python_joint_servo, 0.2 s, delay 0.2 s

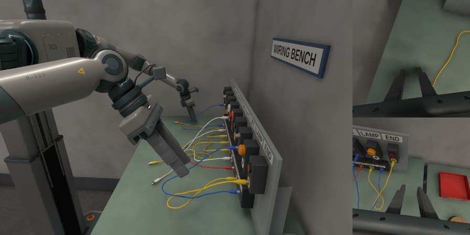R joints 72 71 -72 123 58 -72 54, 622 -390 321, 57 1 -82, 2 -100 0, 34. L joints 43 64 -68 84 57 -55 53, 598 579 20, 28 14 -95, 44 -90 0, 35. Torso joints 860. Base. Camera 667 -794 607, -13 91 -38, 99 12 -3
right.servo_j([1.263, 1.236, -1.259, 2.150, 1.017, -1.262, 0.938])
right.gripper.move(0.034)
left.servo_j([0.745, 1.125, -1.182, 1.462, 0.991, -0.961, 0.926])
left.gripper.move(0.035)
torso.move(0.860)
base.move(0.000, 0.000, 0.000)

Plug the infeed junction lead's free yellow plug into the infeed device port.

left.servo_j([0.819, 1.122, -1.154, 1.426, 1.050, -1.034, 0.844])
